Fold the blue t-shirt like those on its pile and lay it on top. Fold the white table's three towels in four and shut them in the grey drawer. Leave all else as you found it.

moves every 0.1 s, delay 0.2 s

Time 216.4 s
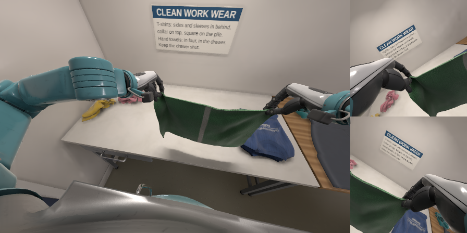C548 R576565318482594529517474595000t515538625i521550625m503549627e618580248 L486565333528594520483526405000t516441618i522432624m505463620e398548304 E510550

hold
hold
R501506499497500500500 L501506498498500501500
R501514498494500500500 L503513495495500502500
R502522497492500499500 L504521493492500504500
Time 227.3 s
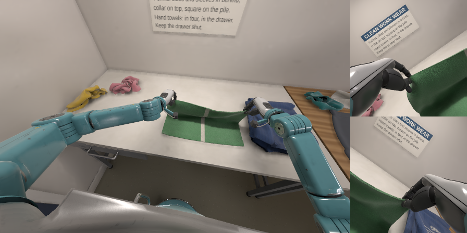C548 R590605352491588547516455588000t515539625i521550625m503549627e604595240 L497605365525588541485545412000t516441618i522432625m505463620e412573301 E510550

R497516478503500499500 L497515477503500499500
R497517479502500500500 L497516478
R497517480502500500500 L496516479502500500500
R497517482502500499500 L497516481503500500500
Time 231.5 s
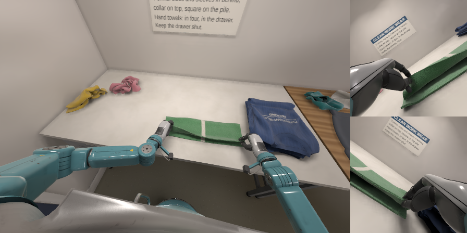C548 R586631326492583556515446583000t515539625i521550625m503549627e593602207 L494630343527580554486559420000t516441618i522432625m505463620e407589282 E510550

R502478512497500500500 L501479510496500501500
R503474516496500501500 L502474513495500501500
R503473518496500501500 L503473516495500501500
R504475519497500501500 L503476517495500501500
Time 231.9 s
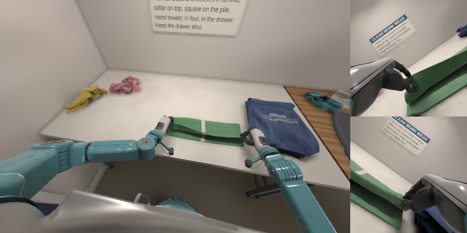C548 R586626329492584554515448584000t515539625i521550625m503549627e596601211 L494625345527581552486556419000t516441618i522432625m505463620e407586286 E510550

R504478520497500501500 L503479518495500501500
R504481521496500501500 L503482518495500501500e505484517
R504485522496500500500 L504486519494500501500
R504490523496500500500 L504490520494500501500
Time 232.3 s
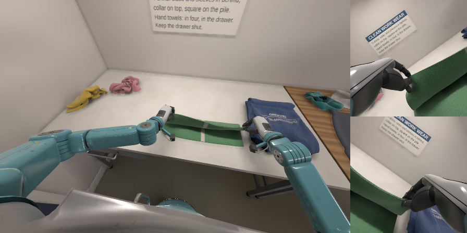C548 R588615338491587549516453587000t515539625i521550625m503549627e601599222 L496614353526586545485549414000t516441618i522432625m505463620e408581292 E510550

R504495524496500501500 L504494522495500501500
R504497525496500501500 L504497523495500501500
R504500527495500501500 L504500526494500501500
R505501529494500501500 L504501529494500501500
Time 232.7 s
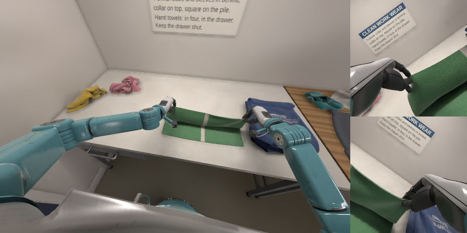C548 R590611348490590543516459590000t515539625i521550625m503549627e604596234 L497611362524590537484542411000t516441618i522432625m505463620e411576298 E510550

R505502530494500501500 L505502530494500501500e515488514
R505502530494500501500 L505502530494500501500e517488514
R505503529494500501500 L504503528494500501500e518490513
R505505527495500501500 L504505526495500501500e518491511
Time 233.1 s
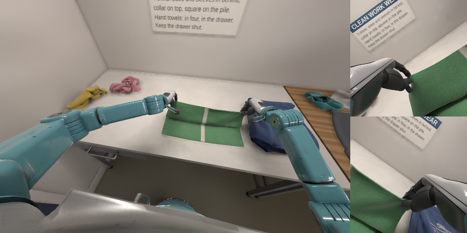C548 R591612360489593535516467593000t515539625i521550626m503549627e603593248 L499612373523593529484533407000t516441618i522432625m505463620e417572304 E510550

R505509523495500501500 L504509524495500501500
R504515521495500501500 L504515521495500501500
R504521518494501501500 L503521517494500501500
R503524514495501501500 L502524514495500501500
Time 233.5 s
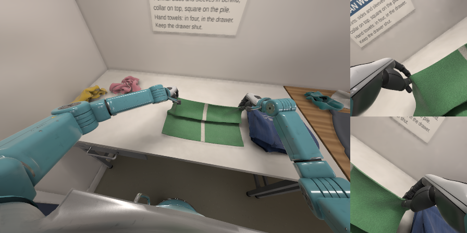C548 R593615370487595527517475595000t515539625i521550626m503549627e600587261 L501615384521595521483525405000t516441618i522432625m505463620e425568309 E510550

R501514505499500500500 L500515505499500500500
R499502495503500499500 L499503494504500499500
R497490483507500499500 L497492481507500499500
R495486473509500499500 L495488473508500499500
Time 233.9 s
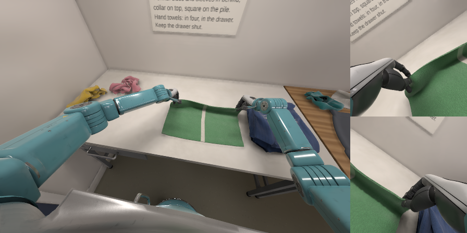C548 R594622374487596523517480596000t515539625i521550626m503549627e596584268 L501623388521596517483520404000t516441618i522432625m505463620e432568310 E510550

R495487469509500498500 L495489469509500498500
R495492469508500498500 L495493468509500498500e476511486
R495498471508500499500 L495498470508500498500e480511486
R495502472508500499500e505511464 L495503471507500499500e484512485
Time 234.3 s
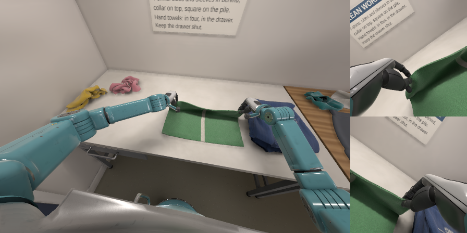C548 R592617364489593535517467593000t515539625i521550626m503549627e600591255 L499618377523593529483533407000t516441618i522432625m505463620e422573305 E510550

R495505472507500499500 L495505472507500499500e486514484
R495506471507500499500 L496506471507500499500e488514483
R495508472507500498500 L496507472507500498500e489514483
R496508473507500498500 L496508473507500498500e490513483
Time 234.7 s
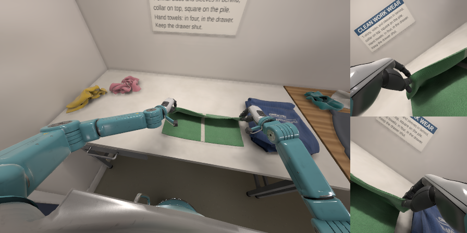C548 R590618352490589545516457589000t515539625i521550625m503549627e602596240 L497619365524589539484543411000t516441618i522432625m505463620e414578298 E510550

R496509474505500499500 L496509474505500499500
R496510475504500500500 L496509475504500500500
R496513476503500500500 L496512476504500500500
R496515476503500499500 L496514476503500499500
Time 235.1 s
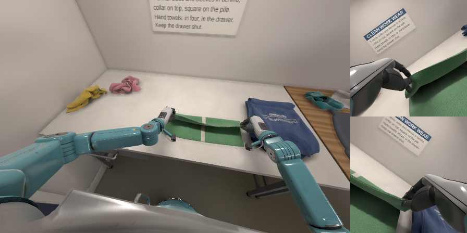C548 R589621341492585553515449584000t515539625i521550625m503549627e600600225 L496622354526585547485551415000t516441618i522432625m505463620e410583291 E510550

R495517476503500499500 L496516477503500499500
R496517478503500499500 L496516479503500499500e497508486
R497515483503500500500 L497514483503500500500e498506490
R498512488502500500500 L498511487502500500500
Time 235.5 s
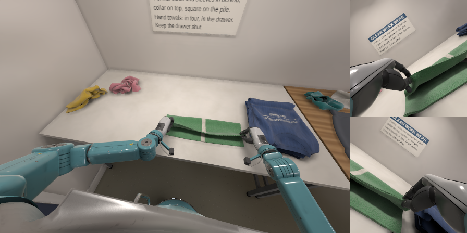C548 R587627331493582557515445582000t515539625i521550625m503549627e596602213 L494628344527582551486556418000t516441618i522432625m505463620e407588284 E510550

R499507493 L499506493t503483489
hold
hold
hold
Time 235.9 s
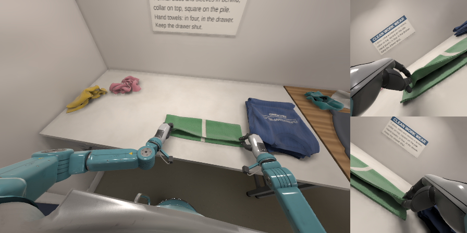C548 R586631326493581559515443581000t515539625i521550625m503549627e592602207 L494631339527580553486558419000t516440618i522432625m505463620e407590280 E510550

hold
Rt504533483i497478489m502489492 Lt502488492i499518494m500498500
Rt502515493i499497498m501502498 Lt501506501i499510498m499487504
Rt500492499i500513500m501515499 L500501501t500522505i499501500m499472506
Rt500484500i500520500m501518500 Lt498536507i499498501m499469506
Rt500481501i500518499m501516499 L500500500t498538506i499497501
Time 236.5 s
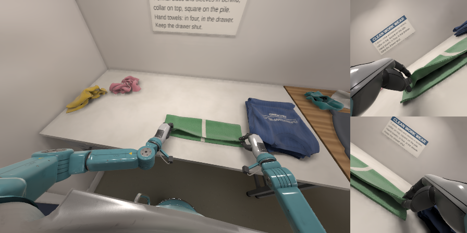C548 R586631326493581558515443581000t516539624i521552626m503551626e592602207 L494631339527581553486557419000t517442618i522432625m505460620e407590280 E510550

Rt500487501m500512500 Lt499527503m500484501
Rt500495500i500504499m500505499 Lt500509500m500490500
Rt499500500i499500500m500502500 Lt500499500m500492500
Rt500501500i500499500
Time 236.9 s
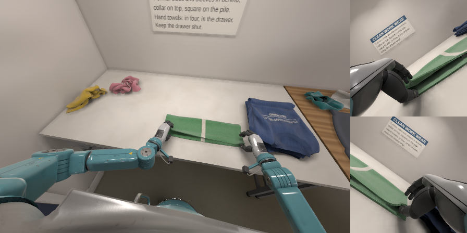C548 R586631326493581559515443581033t515522624i521571625m504570625e592602207 L494631340527581553486557419036t515480624i521428626m504431625e407590280 E510550

Li499502499
Lm500499500
Li500502499m500500501
Lm500501500
Lm500502501
L500499500i500501500m500502500
R500499500 Lm500502500
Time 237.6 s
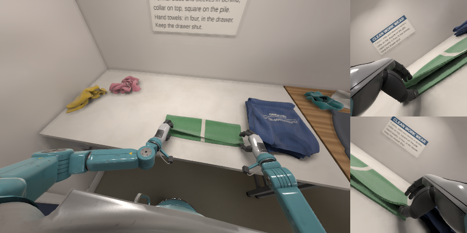C548 R586631326493581558515443581032t515523624i521571625m504571625e592602207 L494631339527581553486557419034t515477624i521430625m504426625e407590280 E510550

L500499499m500502500
R500499499 Lm500502500
L500499499m501502500
R500499499 Lm501502500
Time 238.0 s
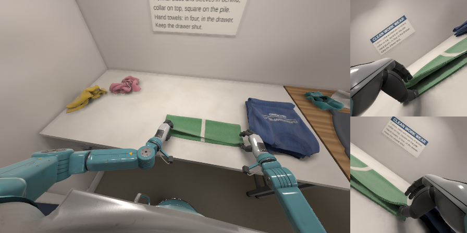C548 R586631326493581558515443581032t515523624i521571625m504571625e592602207 L494631339527581553486557419033t515477624i521431625m504428625e407590280 E510550

R500499499 L499499499i500499500
R500499498 L499499498
R499498495 L499498495m500502499
R498497491 L499498491i500498501
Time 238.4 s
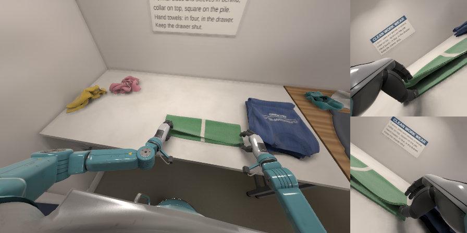C548 R586631326493581558515443581032t515523624i521571625m504571625e592602206 L493631339527581553486557419032t515477624i521431625m505429626e407590280 E510550

R498497488 L498497488
R497497487 L497496487
R497496488 L497495488
R498494489 L498494489499501501500
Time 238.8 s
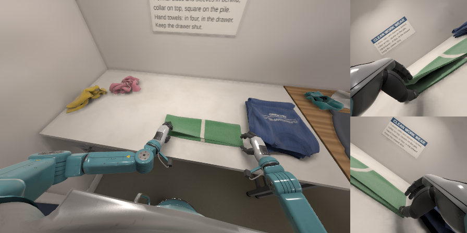C548 R586629322493581558515443581032t515523624i521571625m504571625e592601203 L493629335527581553486558419032t515477624i521430626m504430625e405590279 E510550

R498488490 L497488491496504502500
R498480491 L495477494492507503500e484479512
R498474493 L493471497490510505500e481471517
R499474495 L493475498490511506500i499499499m499500500e481469516
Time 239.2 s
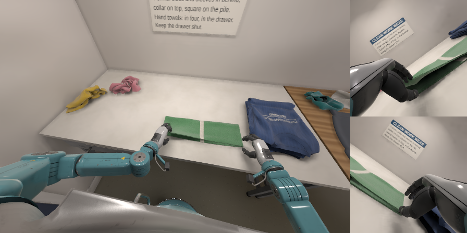C548 R585625317493581559515443581032t515523624i521571625m504571625e591600198 L492625330527583548482554418032t515477624i521430626m504430625e402589278 E510550

R500476497 L493483499492512505500
R501480499499499501500 L494492501495513505500
R501484499498499502500 L494498503498514505500
R501485499497499502500 L494500504498515505500
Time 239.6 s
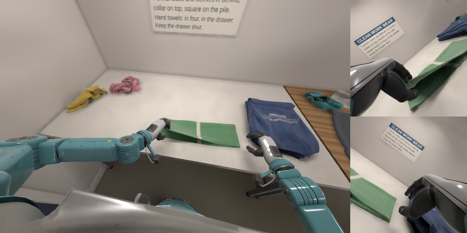C548 R584615315493581558515443581032t515523624i521571625m504571625e594597196 L489617329527590533464541416033t515477624i521429625m503430625e395577284 E510550

R501485499 L494500505498515506500m501500500
R502485499498500501500 L495500506498515506500i500501500m501499500
R503487499497500502500 L495500506498515505500
R503488500497499502500 L495500507498515505500i501501500
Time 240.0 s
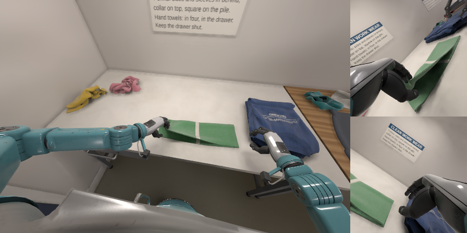C548 R585609315490583555515446583032t515523624i521571625m504571625e600595197 L486617330526593524443535425033t515477624i521428625m504430625e390568286 E510550

R503488499498499502500 L495500509498514505500i501502500
R504488499498499501500 L496500510498514505500
R504490499498499501500 L496500510498515506500m500499501
R504490499498499502500 L497500511498515506500
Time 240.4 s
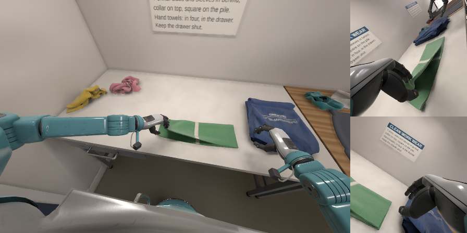C548 R586604314488584553516449585032t515523624i521571625m504571625e605592199 L484617333523596518428529437033t515477624i522429625m504430625e388559289 E510550

R504491499498500502500 L497501512498515505500e514464523
R505492499497500501500 L498502512497515505500i499502500e521455527
R505494500498499501500 L496501513498513505500e525457525
R504496500499499501500 L496500513499510504500e522467518
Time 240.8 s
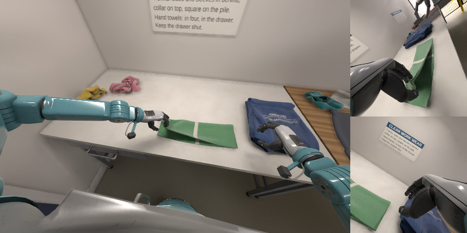C548 R588599314485586549516453587032t515523624i521571625m504571625e610588201 L483617338518598509412521456033t515477624i522429625m504430626e391547297 E510550

R503498499499500501500 L498500512499507504500i499502500e515486511
R503498499498500501500 L499501510499506504500
R504498500498500501500 L499502510499508504500
R505498500498499501500 L497502515499512504500m500499500
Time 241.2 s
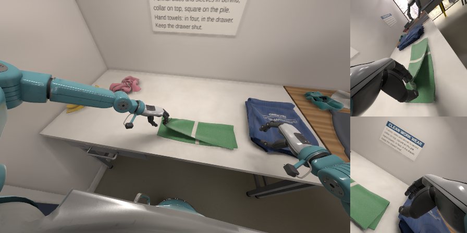C548 R589598313484587547516455588032t515523624i521571625m504571625e613585201 L482617343513599505406514468032t515477624i521429626m504430626e400534305 E510550

R505499499 L498502515498512503500
R503500499499500501500
L500500502500502501500m500498500
hold
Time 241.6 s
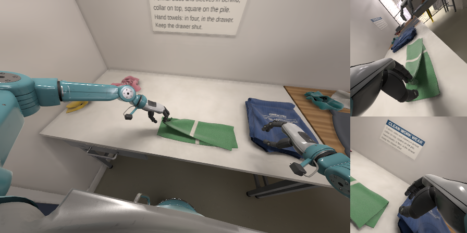C548 R591597313482588545516457589032t515523624i521571625m504571625e616583202 L481618348509600502402510481032t515477624i521429626m504430625e401542306 E510550

hold
hold
L502498504i500502499m501498500
L504496509
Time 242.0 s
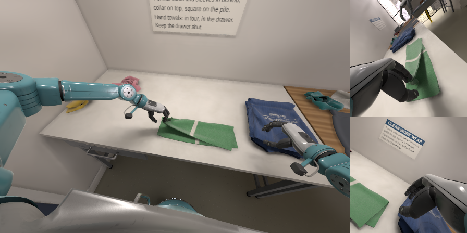C548 R591597313482588545516458589032t515523624i521571625m504571625e616582202 L481618348509600502402509483033t515477624i521429626m504430625e402542306 E510550

L506496515
L508496520i500502500
L509496522
L509497522m500498501
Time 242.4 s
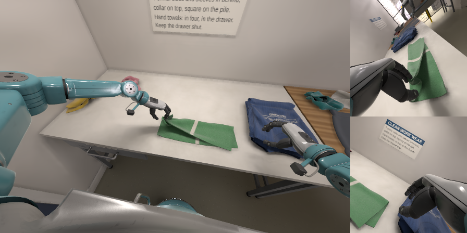C548 R591597313482588545516458589032t515523624i521571625m504571625e616582202 L482617352509600502402509483033t515477624i521430625m505430625e404543308 E510550

L508498521
L508500521
L509502521m499499500
L510504521m499500500
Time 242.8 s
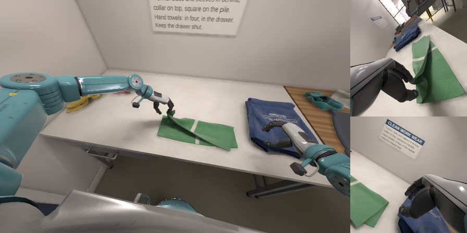C548 R591597313482588545516458589032t515523624i521571625m504571625e616582202 L486616361509600501402509483033t515477624i521430625m505429625e411545311 E510550

L509506521
L509507520
L507507517
L505505512m500501500
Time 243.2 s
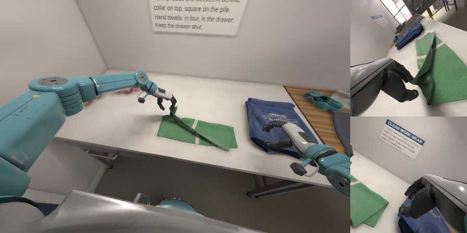C548 R591597313482588545516458589032t515523624i521571625m504571625e616582202 L490618371509600501402509483032t515477624i521431625m504429625e421550314 E510550

L503503506i500500499
Li500499500m501501500
hold
hold
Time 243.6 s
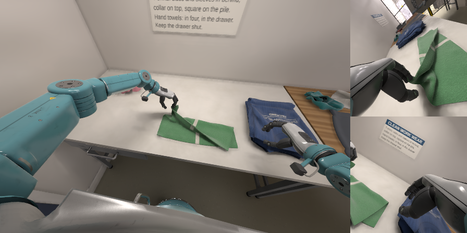C548 R591597313482588545516458589032t515523624i521571625m504571625e616582202 L492619375509600501402509483032t515477624i521431625m504429625e429553315 E510550

Li500499500
hold
Lt498511500i500490500m500509500
Lt496524500i500481501m500516495
Lt496522501i499484501m500516494
Lt497517500i499490500m500516492
Lt498513498i500493500m500513494
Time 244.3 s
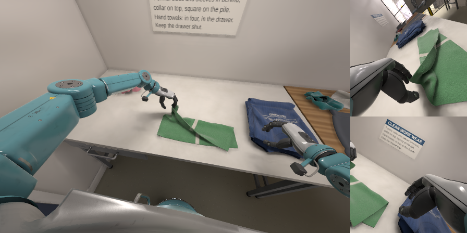C548 R591597313482588545516458589032t515523624i521571625m504571625e616582202 L492619375509600502402509483037t514481625i521426625m504433626e429553315 E510550

Lt498512497
Lt498509498
Lt499505499i500496500
Li500496500
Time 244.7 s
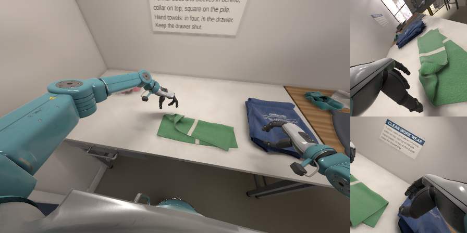C548 R591597313482588545516458589032t515523624i521571625m504571625e616582202 L492619375509600502402509483060t510506624i521409626m504454617e429553315 E510550

Li500496500
Li500496500
Li500496500
Li500496499
Rt500499500i500501500m500501500 Lt504498501i500496499m500497502
R499502501t500498500i500502500m500502500 L498499499500498500500t506491501i500505499m500472509
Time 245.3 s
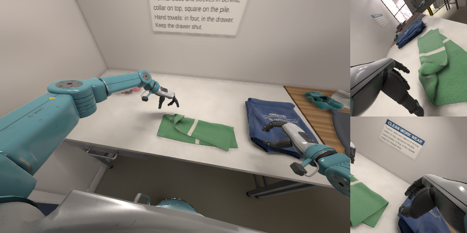C548 R591597313482588545516458589032t515523624i521571625m504571625e616582202 L492619375509600502402509483067t509511623i521403626m504456616e429553315 E510550

R497505502498500499500 L496497496500494500500t505485502i500511500e485490499
R495509503496501498500 L493494492500490500500t503486501i500512500
R494512504494501497500 L490493487500486500500t501488500i500511500m500492502
R493514504493501497500 L489494485500484500500t500490500i500511500
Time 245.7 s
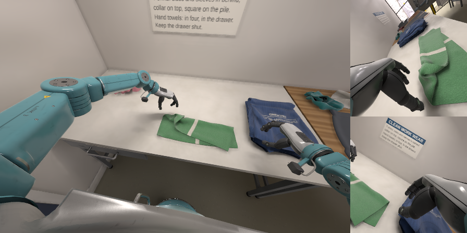C548 R590599313483589543516459590036t515522624i521572625m504572625e616583203 L491619374508600502403509477066t515501625i521408626m504432624e426551315 E510550

R494514504493502497500 L489495484500484500500t500490500i500511500
R494514504494502498500 L490497484500484500500t500489500i500512500
R493514504494501498500 L492498485500484500500t500489500i500505500
R494513504494501497500 L493499484499486500500t500496500i500505500e497470498
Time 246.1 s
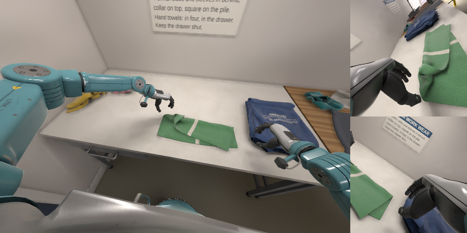C548 R588605315488593535517468593036t515521624i521573625m504572625e615586208 L486616368507600505411508456049t515488625i521421626m504428625e414541313 E510550

R496511504495501497500 L495499485498489499500t500496500e489492495
R496509503496501498500 L496500488499490499500t500497499i500504499m500501499e483509493
R495508503496501499500 L496500490500489500500t500498500i500501500m500500499e482515492
R495511503495501499500 L496500487500487500500t500499500m500499500
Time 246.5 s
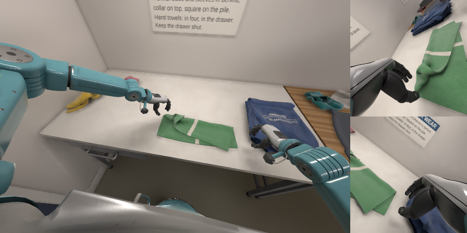C548 R586610316492596527517474595036t515521624i521573625m504572625e613589214 L483616362507600505421509440039t515481625i521427626m504428625e411531312 E510550

R495514504495501498500 L496501484500485500500m500499500
R494515504495500497500 L496503483500483500500
R494514504496500497500 L497505483500483500500
R494514505496500498500 L498508482500483500500
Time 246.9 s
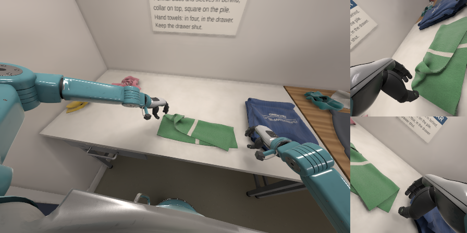C548 R583615317494598521518480596036t515521624i521573625m504572625e611592218 L482616356506600506434509425037t515479625i521427626m504427625e404538308 E510550

R494515504496501498500 L498511482500484500500
R495514504497501498500 L498513481500484500500
R494514504497500498500 L498515480500483500500e506516500
R494514504496500498500 L499517480500483501500
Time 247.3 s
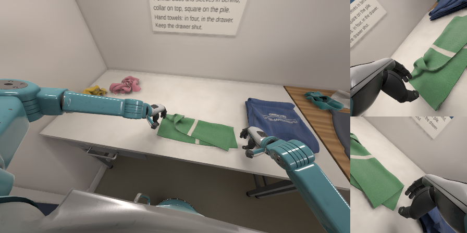C548 R581621319498599515518486597036t515521624i521573625m504572625e607595223 L481620348504600507454509411037t515479625i521427626m504427625e401546305 E510550

R495514504496501498500 L500518481500484501500
R496512504497500498500 L500516484500487500500
R497508503498500499500 L500511488500491500500
R499504501 L500506494
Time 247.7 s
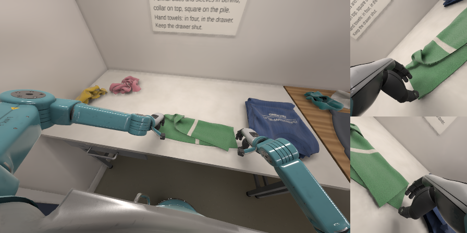C548 R579628320501600510518490598036t515521624i521573625m504572625e604597226 L480627340502600508477508403037t515479625i521427626m504427625e404554305 E510550

L500502498500499500500
hold
hold
R500507501 L501507501
R500513502499500500500 L501513501499500500500
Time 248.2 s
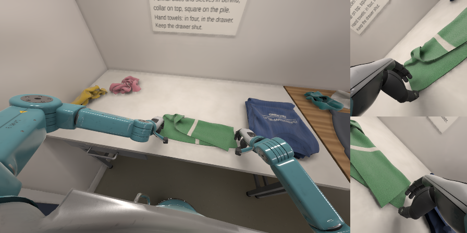C548 R578629321502600508518491598036t515521624i521573625m504572625e603598227 L480629338502600509483509402037t515479625i521427626m504427625e406558305 E510550

R499514501 L501514501
R499511501499500500500 L501511501499500500500
R500509500 L500508500
R501507500 L500506500
